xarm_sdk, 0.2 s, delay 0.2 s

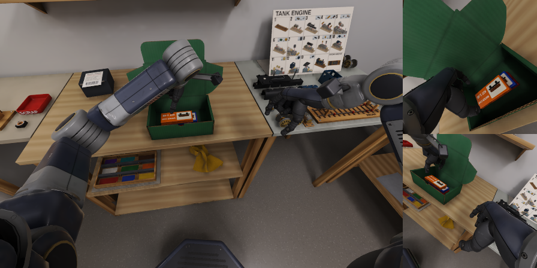R 461 -193 965, -7 27 -96, 92 40 5, 44, tips 15 6 124, 15 87 125, 6 43 74, -10 40 66, -21 39 60. L 560 135 936, -5 30 -95, -98 -21 -1, 40, tips 14 -9 124, 15 -84 126, 6 -44 65, -10 -42 57, -22 -40 52. Base. Camera 110 4 1312, 64 4 -77, 6 -100 0
right.set_servo_cartesian([461.2, -192.6, 964.8, 177.3, -15.8, 114.2])
right.set_gripper_position(389)
right.move_thumb(14.8, 6.2, 124.4)
right.move_index(14.7, 86.8, 125.2)
right.move_middle(6.2, 43.4, 73.9)
right.move_ring(-10.1, 40.1, 65.8)
right.move_little(-21.3, 39.2, 59.7)
left.set_servo_cartesian([559.8, 135.2, 936.3, -179.2, 17.5, -77.9])
left.set_gripper_position(357)
left.move_thumb(14.5, -8.7, 124.2)
left.move_index(14.7, -83.8, 125.6)
left.move_middle(6.4, -44.2, 65.2)
left.move_ring(-10.1, -42.4, 57.3)
left.move_little(-21.7, -40.5, 52.0)
base.move(0.0, 0.0, 0.0)

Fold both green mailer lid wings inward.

right.set_servo_cartesian([517.3, -109.6, 966.2, 177.4, -25.3, 103.9])
right.move_thumb(14.9, 5.9, 124.6)
right.move_index(14.5, 86.4, 125.2)
right.move_middle(6.2, 43.3, 73.9)
right.move_ring(-10.2, 40.0, 65.8)
right.move_little(-20.9, 39.3, 59.8)
left.set_servo_cartesian([549.1, 169.6, 947.5, -178.9, -0.2, -75.9])
left.set_gripper_position(396)
left.move_thumb(14.5, -5.3, 124.2)
left.move_index(14.6, -87.2, 125.5)
left.move_middle(6.3, -43.8, 73.0)
left.move_ring(-10.0, -41.6, 63.6)
left.move_little(-21.6, -39.6, 56.8)
base.move(0.2, 0.3, 0.0)
